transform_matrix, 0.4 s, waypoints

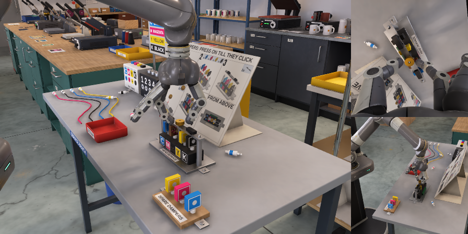R 585 256 998, 1 0 -100, -99 14 -1, 31, tips 0 -28 176, 30 125 157, 0 26 178, -30 125 157. Camera 463 -561 1332, 12 92 -37, 99 -14 -2
matrix: -0.140 -0.990 0.005 0.585 -0.990 0.140 -0.002 0.256 0.001 -0.005 -1.000 0.998; gripper: 0.031; thumb: 0.000 -0.028 0.176; index: 0.030 0.125 0.157; middle: 0.000 0.026 0.178; ring: -0.030 0.125 0.157

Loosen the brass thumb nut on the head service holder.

matrix: -0.138 -0.990 0.005 0.585 -0.990 0.138 -0.002 0.255 0.001 -0.005 -1.000 0.998; gripper: 0.008; thumb: 0.000 -0.017 0.173; index: 0.030 0.120 0.161; middle: 0.000 0.010 0.174; ring: -0.030 0.121 0.160
